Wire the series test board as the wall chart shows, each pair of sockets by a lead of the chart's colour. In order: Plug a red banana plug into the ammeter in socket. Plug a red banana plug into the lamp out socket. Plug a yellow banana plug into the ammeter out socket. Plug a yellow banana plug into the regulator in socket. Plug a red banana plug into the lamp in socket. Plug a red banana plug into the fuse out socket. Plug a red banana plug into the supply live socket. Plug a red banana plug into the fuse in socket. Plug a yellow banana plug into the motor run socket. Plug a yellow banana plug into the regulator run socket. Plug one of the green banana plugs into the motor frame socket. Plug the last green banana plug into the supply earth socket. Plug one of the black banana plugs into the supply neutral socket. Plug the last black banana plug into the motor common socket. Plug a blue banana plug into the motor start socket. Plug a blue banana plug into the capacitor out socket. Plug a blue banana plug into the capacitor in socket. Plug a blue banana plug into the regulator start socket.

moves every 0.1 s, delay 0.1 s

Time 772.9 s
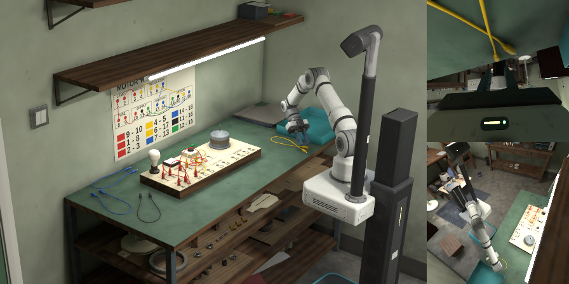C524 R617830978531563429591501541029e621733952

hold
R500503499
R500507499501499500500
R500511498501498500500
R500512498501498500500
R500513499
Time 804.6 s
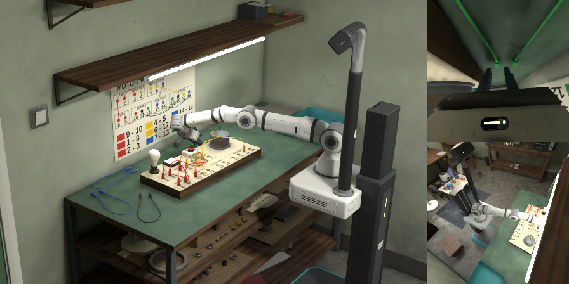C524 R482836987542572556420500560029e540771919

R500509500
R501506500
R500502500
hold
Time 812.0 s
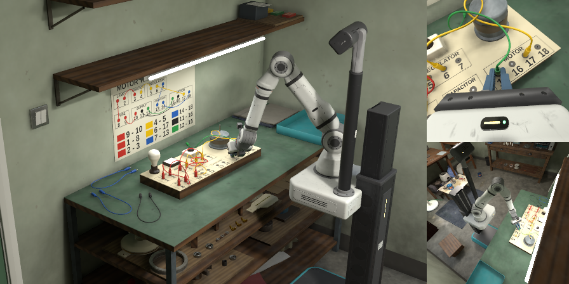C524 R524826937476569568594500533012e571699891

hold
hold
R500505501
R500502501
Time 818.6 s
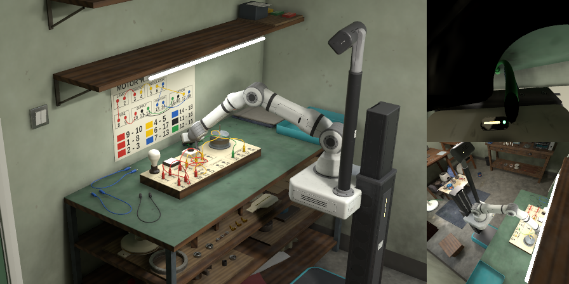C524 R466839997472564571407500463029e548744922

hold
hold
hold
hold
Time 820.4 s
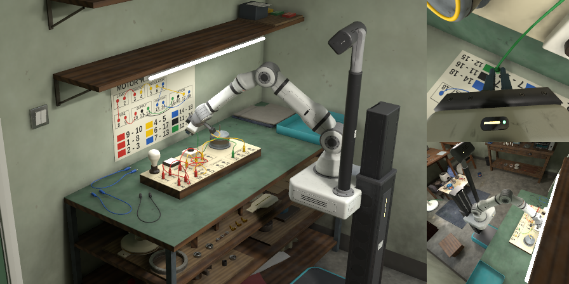C524 R470810970466568564463553424012e560714907

R505477445516460471500
R504477444517459472500
R504477444518459472500
R505477445519459474500
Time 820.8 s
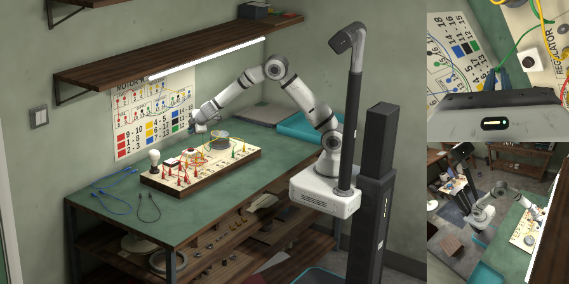C524 R472800948458569559532572438012e568702896

R506478445519459475500
R510482448520458475500
R515489451521458474500
R523498455522459473500
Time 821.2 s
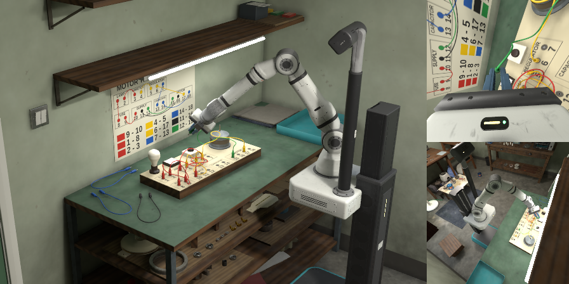C524 R475792925450570552578562492012e578694886

R529507458522460473500
R532516465520464475500
R532524472517469477500
R526531480513475481500
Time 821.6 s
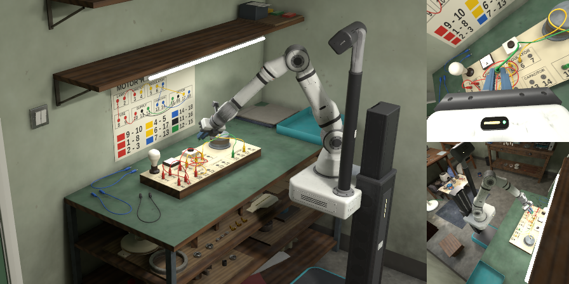C524 R485792910448572546583529548012e586689880

R519535486509482487500
R511538493505490493500
R505539497502496497500
R501535499
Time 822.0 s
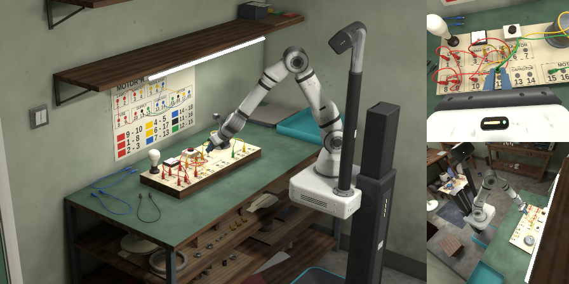C524 R495807902451576543566500575012e583690878

R500528499500499500500
R500519499499499500500
R500511500
R500505500
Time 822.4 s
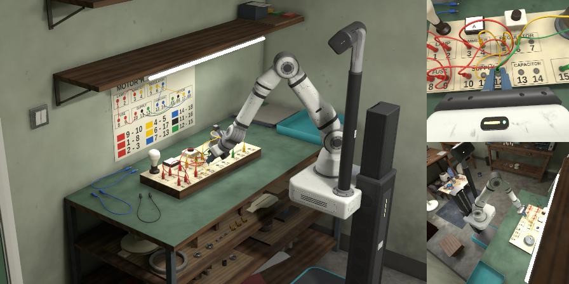C524 R495819902451577542564499577012e574696878

R500501500
hold
hold
hold
hold
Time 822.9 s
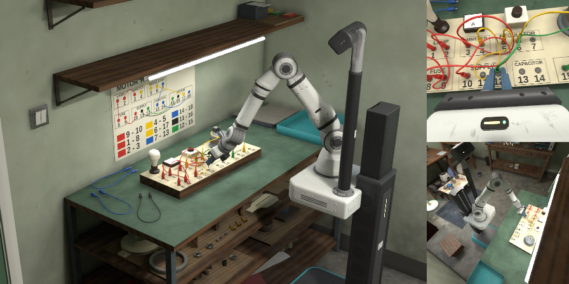C524 R496821902451577541564499577012e573696878

hold
R500502500
R499504501
R499506501
R500506500
R501506500
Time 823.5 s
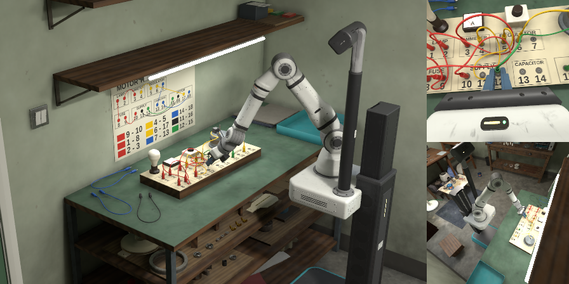C524 R495822902451577541564499577012e572697879

R501506500
R500506500
R500506500
R500505501
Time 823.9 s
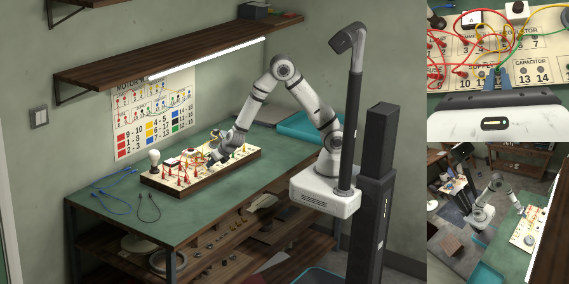C524 R495824902451577541564500577012e570698879

hold
hold
hold
R500506501
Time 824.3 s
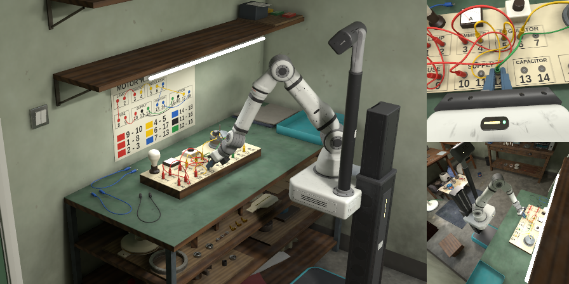C524 R495825902451577541564500577012e570699879

R500511500
R500513500
R499514501
hold
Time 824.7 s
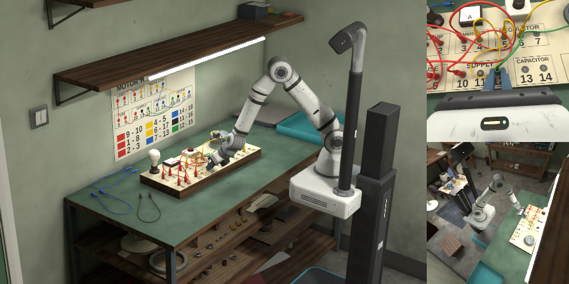C524 R495827902450576542564499576012e568700878

hold
R500506501
R500502501
R500500501
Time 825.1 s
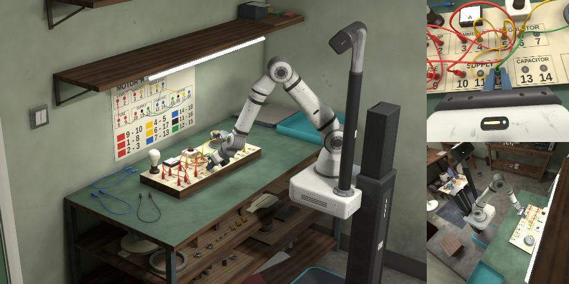C524 R495827902450576542564500577012e568700878

R500499501
R500498501
hold
hold
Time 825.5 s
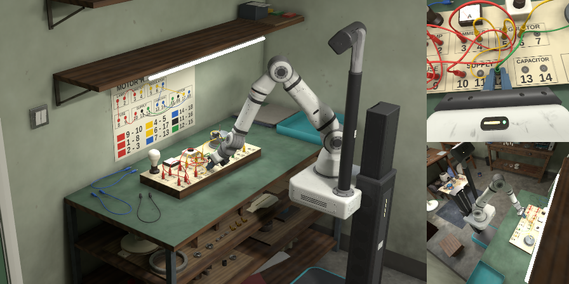C524 R495827902451577541564500577012e569700879

R500499500
R500500500501500501512
hold
hold
hold
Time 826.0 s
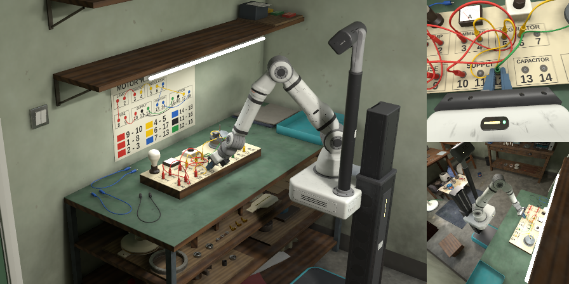C524 R495827902451577542564500577015e568700878

hold
hold
R502497498
R505492496500500499500
R509485493
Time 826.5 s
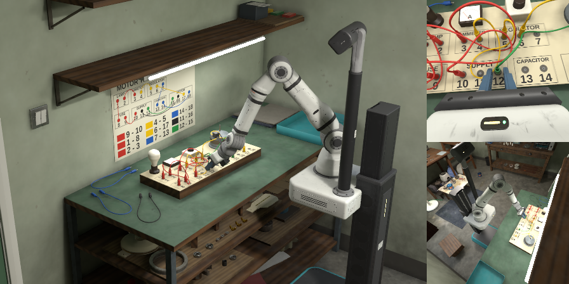C524 R495827902451577542564499577024e569700878

R513478489501500500504
R517469486
R519461484
R518454485
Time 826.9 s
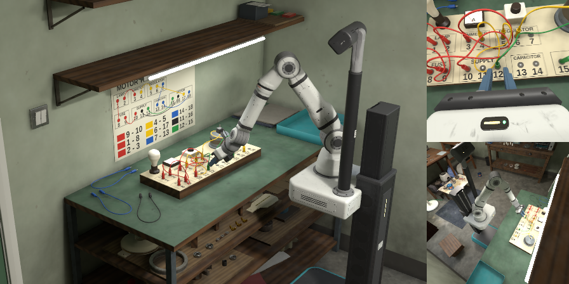C524 R500820899451576542564499577024e577694876

R515451487
R511454490
R507459493
R503470497499501499500
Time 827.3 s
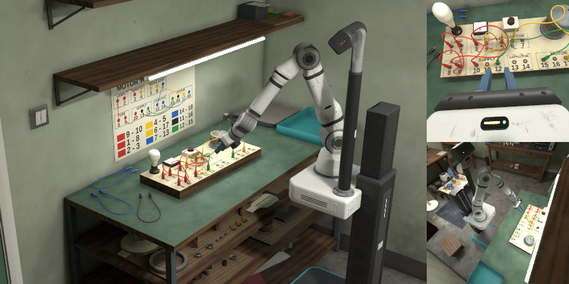C524 R507799892451576542564499577028e596684875

R501480500
R500491500499500500500
R500497500
hold
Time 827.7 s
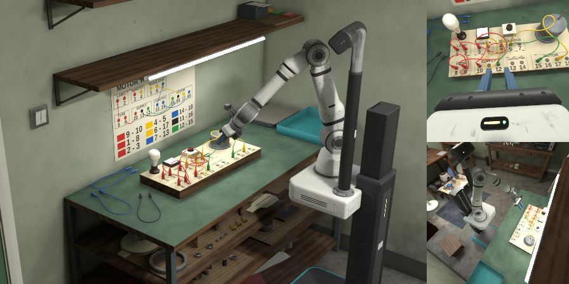C524 R508790891451577542565499576028e604681876

hold
hold
B499500505
B497500513
B495500525
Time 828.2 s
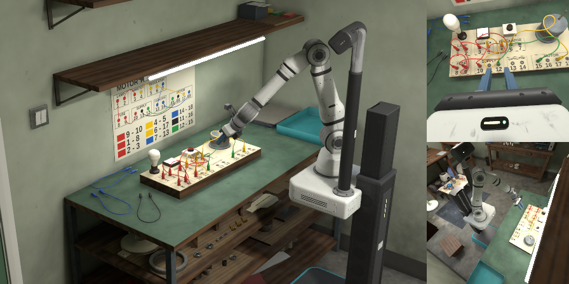C524 R508790891451577541564500577028e604681876

R500499498 B493500539
B491500553
B488500566
B486500576
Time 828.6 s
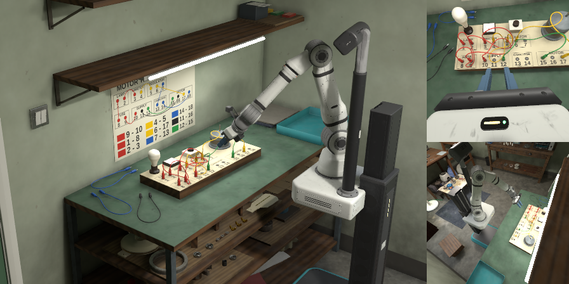C524 R509790881449577538560500580028e606681872

R501500499 B485500586
B484500598
R500500499 B483500608
R501499499 B482500616
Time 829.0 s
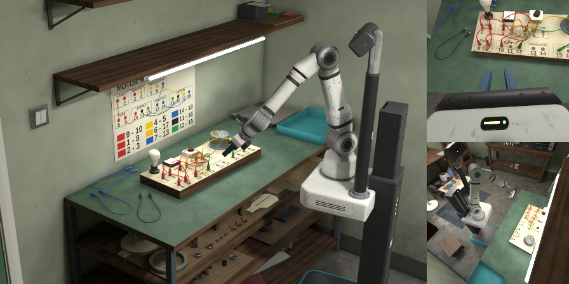C524 R514790857444577530547500588028e612681863

B482501623
B482500629
B480498629
B481500630
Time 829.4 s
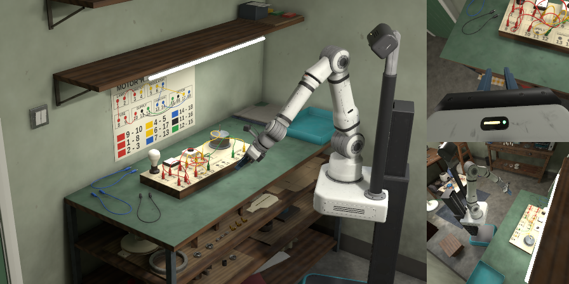C524 R527790824439577517526499597028e621681852

R500500499500499500500 B482501627
B481499622
B481498618
R502498502 B485501610
